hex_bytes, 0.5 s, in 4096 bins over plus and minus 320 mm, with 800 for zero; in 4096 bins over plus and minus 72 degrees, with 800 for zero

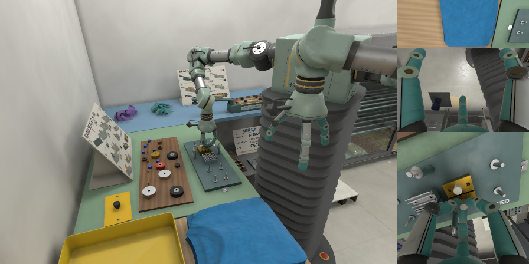R 21 611 1041, 0 100 2, 56 -2 83, 9, tips 0 -12 146, 12 7 146, -11 6 146. L 244 314 508, 0 100 0, -72 0 69, 142, tips 0 82 147, 71 -41 147, -71 -41 147. Base. Camera 674, -2 46 89, 100 4 0

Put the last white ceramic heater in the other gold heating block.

80180081380480A802FFF8008008008067FD8007FB7FA805800800800800800800000800800800800800800800800800800800800
